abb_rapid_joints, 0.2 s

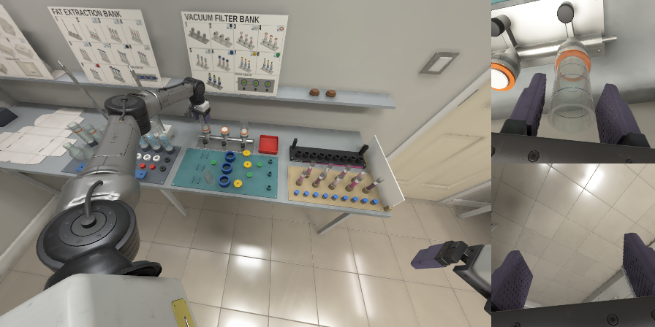R joints 105 37 -86 110 106 -98 74, 464 -138 1199, 0 0 -100, 0 -100 0, 94. L joints 67 78 -81 51 95 -76 0, 412 767 948, 1 0 -100, -45 89 0, 53. Torso joints 376. Head 55 54. Camera 201 60 1515, 33 48 -81, 82 -57 0
T_ROB_R: MoveAbsJ [104.9,37.4,-86.0,109.5,105.7,-98.2,73.6], vmax, fine, tool0;
T_ROB_R: g_MoveTo 94.0;
T_ROB_L: MoveAbsJ [67.0,77.6,-81.2,51.3,95.0,-76.0,-0.4], vmax, fine, tool0;
T_ROB_L: g_MoveTo 52.7;
Set_torso [375.9];
Set_head [55.4,54.4];

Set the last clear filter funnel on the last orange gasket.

T_ROB_L: MoveAbsJ [68.2,78.3,-80.6,52.2,94.1,-77.5,0.1], vmax, fine, tool0;
